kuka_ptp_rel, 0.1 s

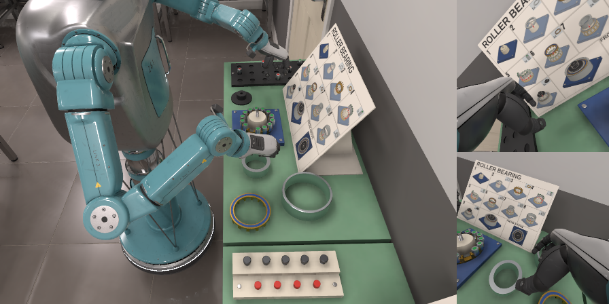R joints 6 42 -5 129 47 -72 41, 419 -225 976, 0 43 -91, 100 0 0, 42, tips 15 7 124, 15 86 125, 7 44 74. L joints 52 35 -61 112 23 -91 69, 504 156 954, 1 -1 -100, -99 -17 -1, 18, tips 15 -24 124, 15 -70 125, 6 -43 74. Torso joints 364. Base. Camera 357 -808 1637, -3 67 -75, 100 0 -4

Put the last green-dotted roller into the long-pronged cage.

R: GRIP(42.3)
L: PTP_REL {A1 0.43, A2 1.28, A3 1.03, A4 -2.70, A5 1.04, A6 1.74, A7 -0.75}
L: GRIP(18.4)
